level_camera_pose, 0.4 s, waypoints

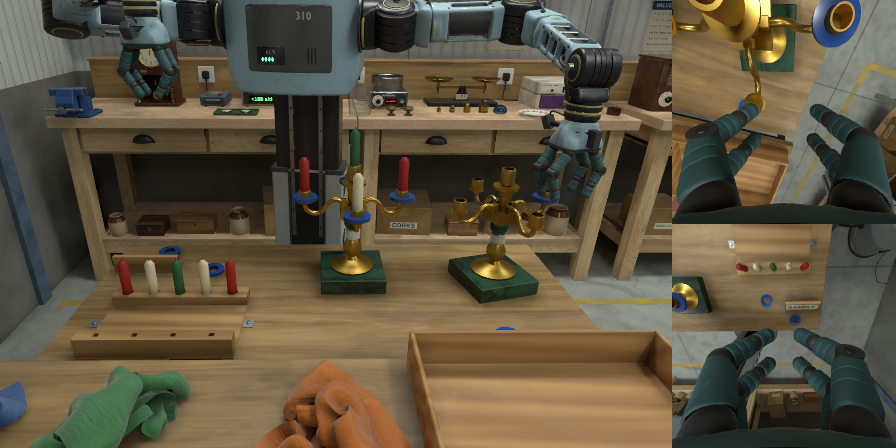R -363 151 966, 0 100 0, -100 0 -1, 19, tips 18 -18 131, 19 18 131, -19 18 131, -19 -17 131. L 437 311 848, -1 100 1, 96 1 28, 53, tips 19 35 131, 19 -35 131, -19 -34 131, -19 35 131. Base. Camera 574, 0 42 91, 100 -1 0
R409538492500600500400500499019t500500500i500500500m500500500r500500500 L609578462499600501596501528053t500500500i500500500m500500500r500500500 B500500500

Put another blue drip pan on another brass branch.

L595597439501600500596499528053i500499500
